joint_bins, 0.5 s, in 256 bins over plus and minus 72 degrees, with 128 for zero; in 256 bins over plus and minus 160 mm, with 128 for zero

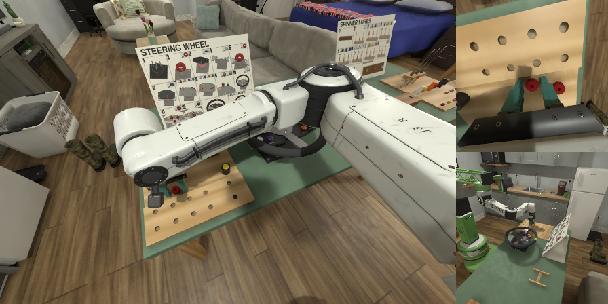R joints 22 84 -98 117 81 -85 96, 753 234 20, 0 0 -100, 0 100 0, 37. Torso joints 378. Base. Camera 512 166 437, 58 -24 -78, -39 -92 0

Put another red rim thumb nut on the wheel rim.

128 128 128 128 128 128 128 35 128 128 128 128
